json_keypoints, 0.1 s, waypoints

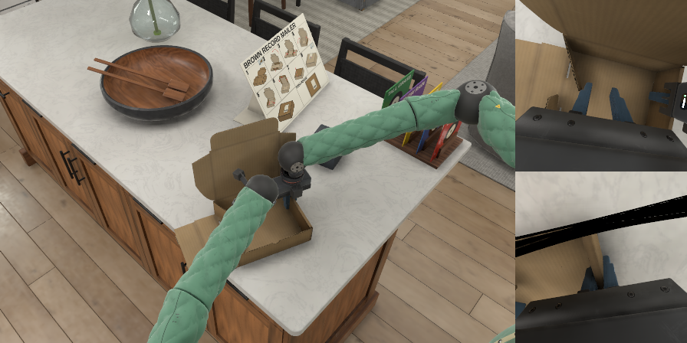R 824 12 934, 0 0 -100, -20 -98 0, 9. L 839 156 987, 43 -9 -90, -20 -98 1, 33. Base. Camera 141 614 2049, 56 -39 -73, -58 -82 0
{"right": {"points": [823.8, 11.6, 1054.4, 827.2, 26.0, 934.4, 821.5, -2.3, 934.4]}, "left": {"points": [787.2, 167.5, 1094.3, 833.8, 130.0, 986.9, 844.5, 182.2, 986.6]}, "base": [0.0, 0.0, 0.000]}

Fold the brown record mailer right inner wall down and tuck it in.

{"right": {"points": [824.9, 10.5, 1052.6, 826.7, 20.6, 932.7, 822.9, 1.0, 932.6]}, "left": {"points": [789.7, 185.1, 1113.3, 840.4, 165.1, 1005.9, 844.4, 184.8, 1006.1]}, "base": [-0.1, 0.0, 0.001]}
